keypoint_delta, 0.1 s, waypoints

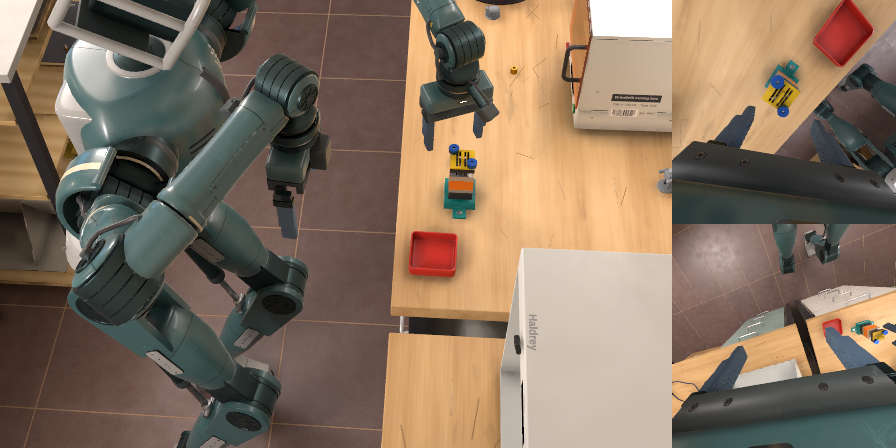R -96 1076 874, 0 100 0, 20 0 98, 110. L 143 1305 1180, -1 100 0, -96 0 -29, 78. Base. Camera 1448, -3 79 61, 100 4 0

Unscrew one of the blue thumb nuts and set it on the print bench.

R500500500 L502516499542501513458500486 B499500500
